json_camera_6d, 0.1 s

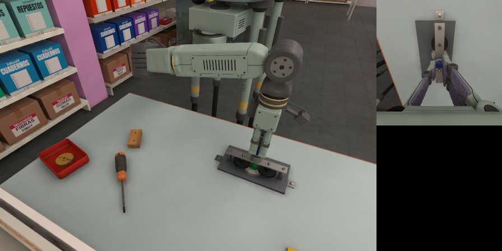R 193 60 599, 0 78 63, -46 56 -69, 13. Base. Camera 520, 0 -78 -63
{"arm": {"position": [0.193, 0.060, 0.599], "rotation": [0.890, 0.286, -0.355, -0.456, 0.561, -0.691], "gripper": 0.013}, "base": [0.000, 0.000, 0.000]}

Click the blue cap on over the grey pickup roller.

{"arm": {"position": [0.193, 0.057, 0.597], "rotation": [0.890, 0.283, -0.356, -0.455, 0.558, -0.694], "gripper": 0.000}, "base": [0.000, 0.000, 0.000]}
